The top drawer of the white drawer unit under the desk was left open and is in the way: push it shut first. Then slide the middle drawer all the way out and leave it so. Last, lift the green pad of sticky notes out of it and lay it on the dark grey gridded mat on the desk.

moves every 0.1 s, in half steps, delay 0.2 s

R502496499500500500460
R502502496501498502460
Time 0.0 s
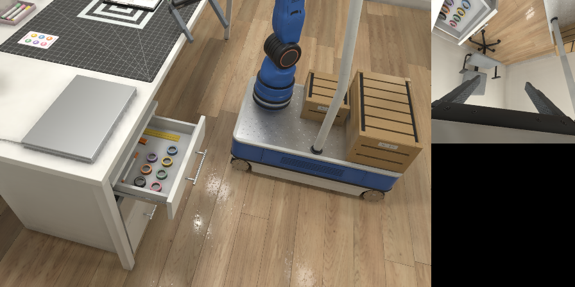C549 R502658509553550432582490556128

R503512490503494508460
R501530479507490515500
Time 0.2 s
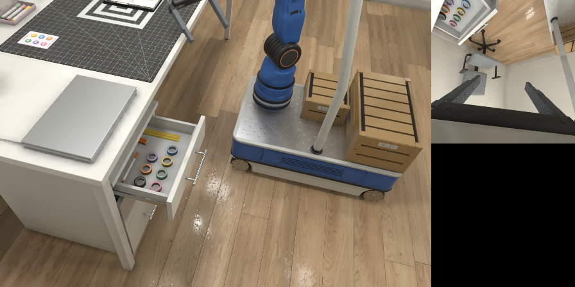C549 R502658509553550432582490556128

R500546467512484521460
R499558460513480526460
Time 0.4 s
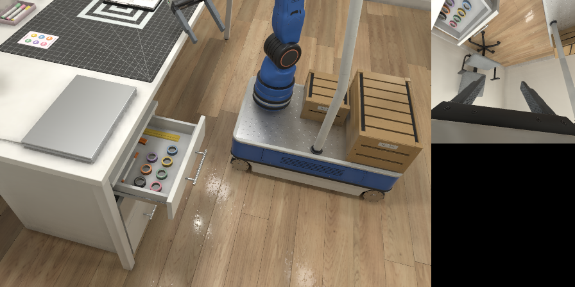C549 R502660508553553434581492558088

R499564457514478527460
R499564457515478529460
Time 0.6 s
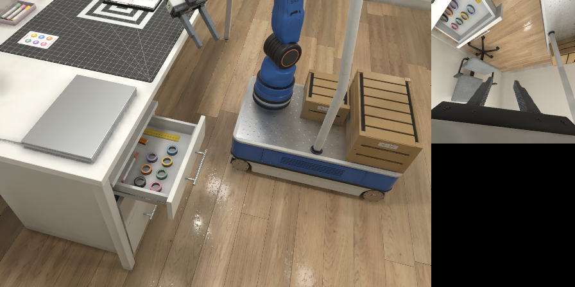C549 R502666504552560440577496563049

R499564457516478530479
R499562457515478532500
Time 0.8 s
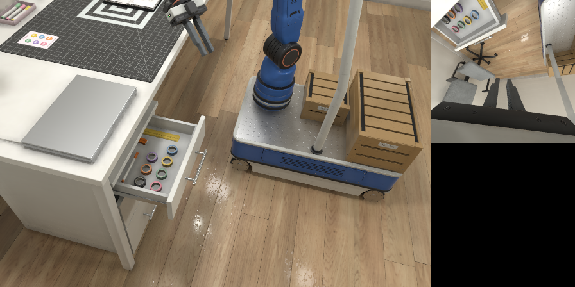C549 R502673499551568448572500569007

R498562456514478530500
R498562456515480529500
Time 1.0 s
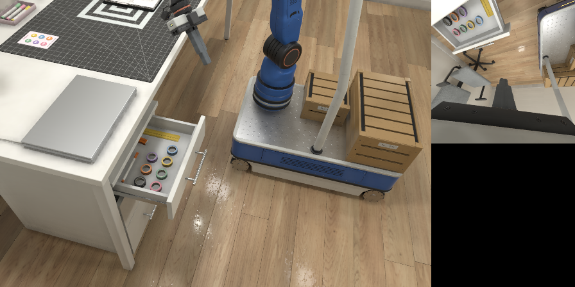C549 R502682493546578458564504577000

R498562456515480529500
R499560457514478530500
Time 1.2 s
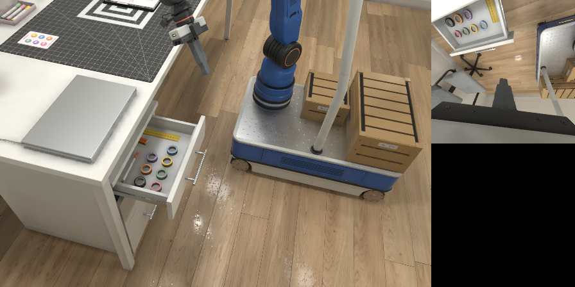C549 R501687490542583464559506581000

R497560457514478530500
R498560456514478530500
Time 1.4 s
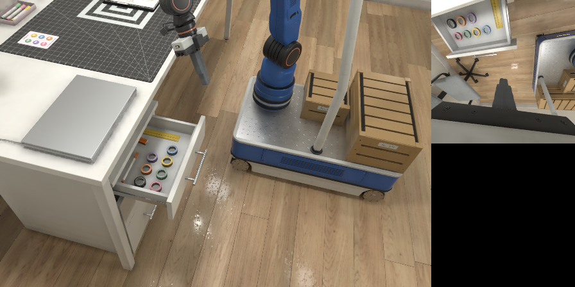C549 R501694485535589471552507585000

R498560456514478530500
R498558456514478530500
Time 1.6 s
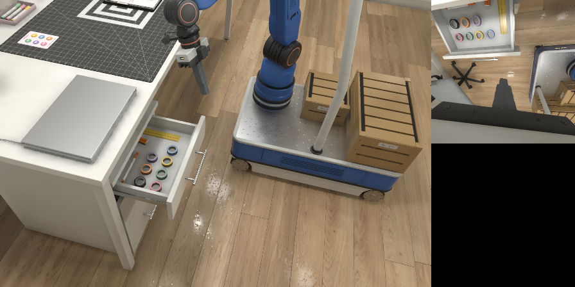C549 R501701480528594479544507590000

R498558456514478530500
R500558454515478532500
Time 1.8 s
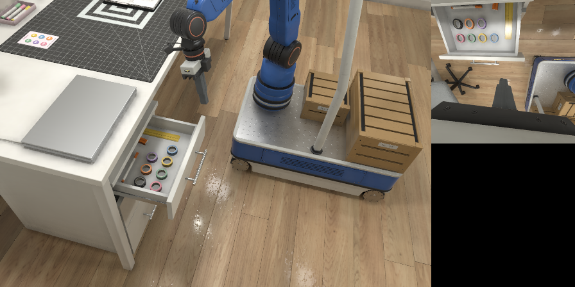C549 R501708476519597486535507593000

R498558453515478532500
R498556453515478529500
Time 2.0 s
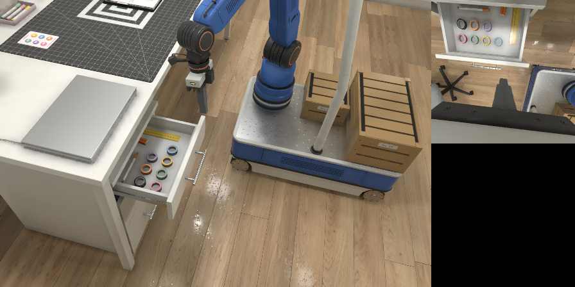C549 R500715471509599492526505596000

R500556454515478529500
R498554453514478530500
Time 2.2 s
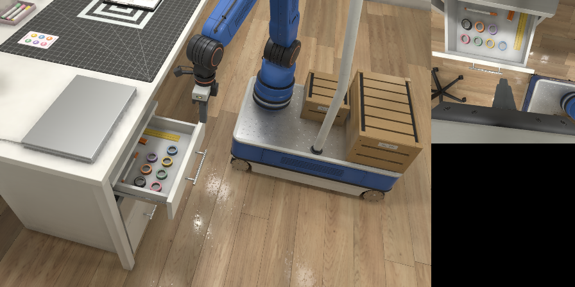C549 R500721466499600499518502598000

R500554452514478530500
R500554452514478530500
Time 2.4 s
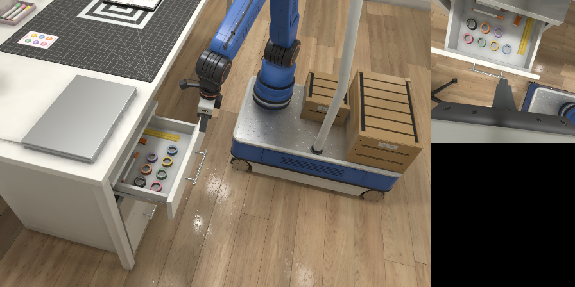C549 R500728461488599504510497599000

R502554450514478530500
R502552450512478529500
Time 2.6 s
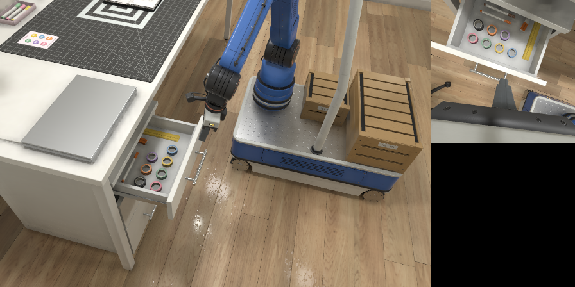C549 R500735454475596508501491600000

R501550453512478529500
R500540462511482524500
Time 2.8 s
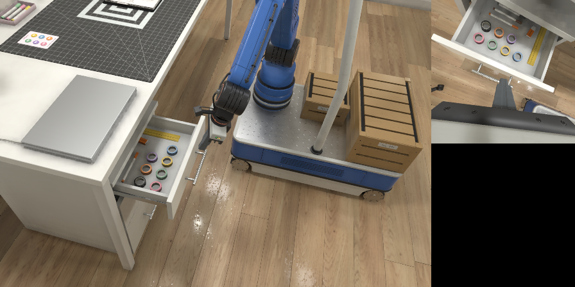C549 R500742449464593511494486599000

R502526473508488517500
R502510486502494509500
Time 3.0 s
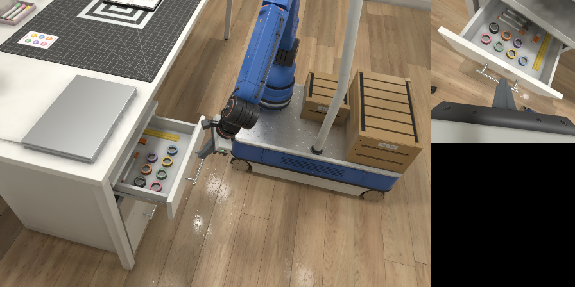C549 R500746445457589512489482598000

hold
hold
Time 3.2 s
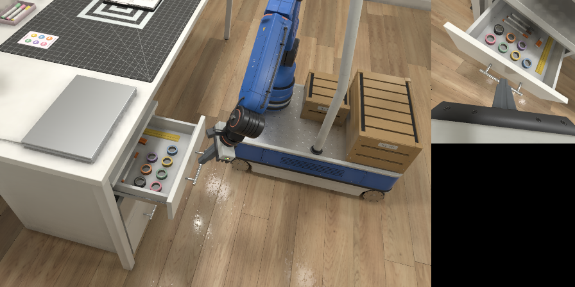C549 R500748443452587512487479597000

hold
hold
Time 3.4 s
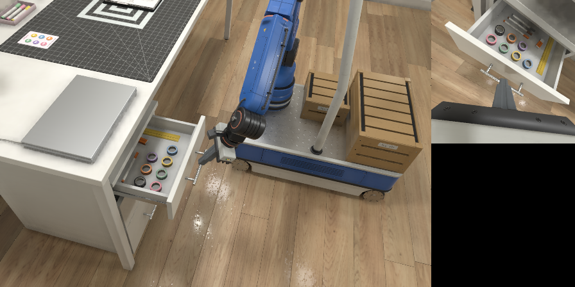C549 R500749443452587512486479597000

R503496500
hold
R503494500
hold
R501494502
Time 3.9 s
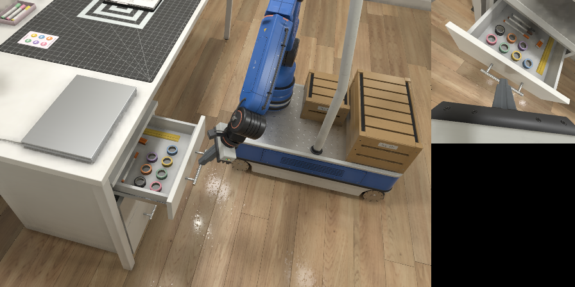C549 R500749443452587512486479597000

R501494502501500502500
hold
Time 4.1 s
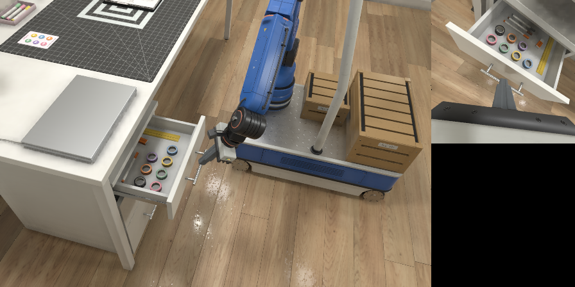C549 R500748443452587512486479597000

R501496502
R495498504504496502500
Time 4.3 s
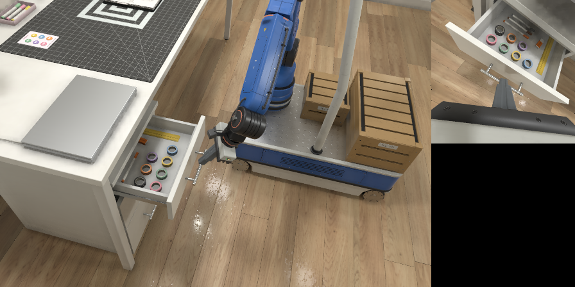C549 R500748443451586512486479597000

R488500507509492505500
R476504509516486510500
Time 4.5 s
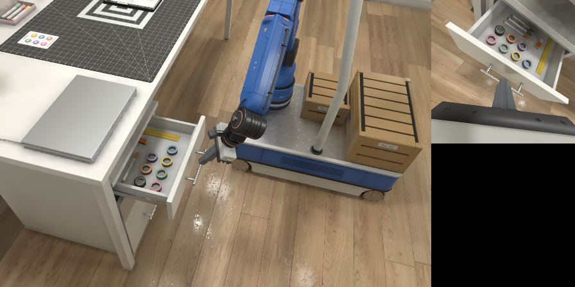C549 R500748443451586512487479597000

R466504512523482513500
R454504516525480516500
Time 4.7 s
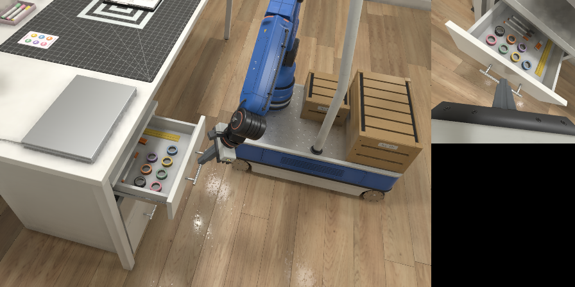C549 R498749444449585514483474595000

R444504519526480517500
R432502523526480517500
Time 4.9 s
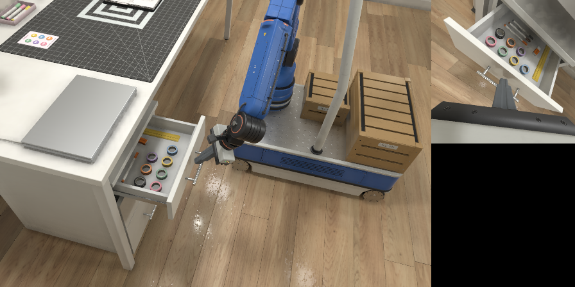C549 R494750445444581518478465591000

R414500527528480516500
R408500529528480516500
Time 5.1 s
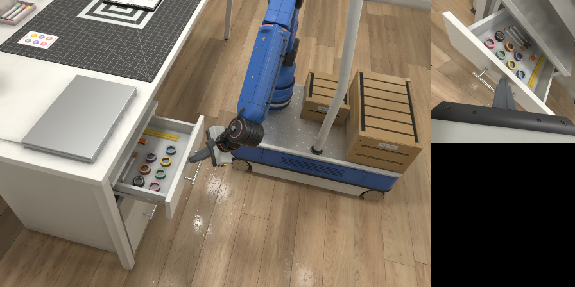C549 R490750446439577520475457587000

R410498528526480517500
R411498526526478517500
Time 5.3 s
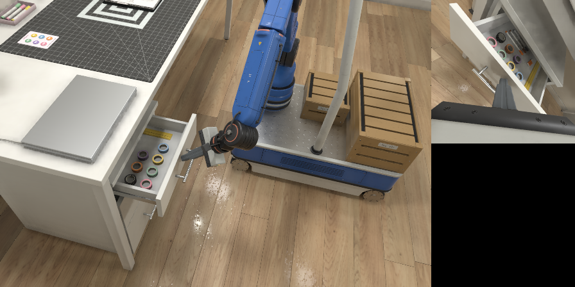C549 R481751449433571522471447580000

R413496525526478517500
R422496523526480517500
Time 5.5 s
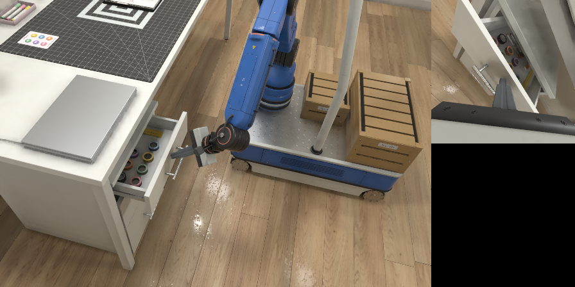C549 R471751452428565524469438572000

R436496519525482516500
R448496518524482514500
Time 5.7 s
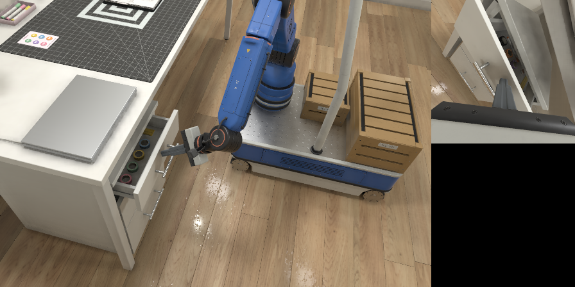C549 R462751454422558523467430563000

R456496515520484512500
R466496512512490509500
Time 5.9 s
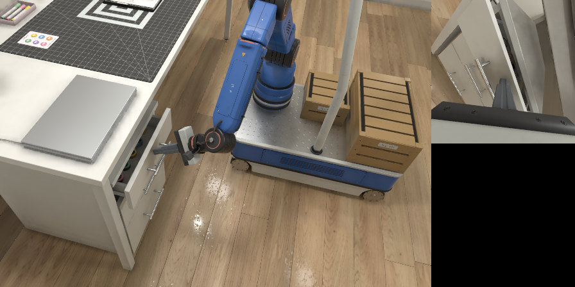C549 R455751456417551523467422554000

R472496509
R476496509
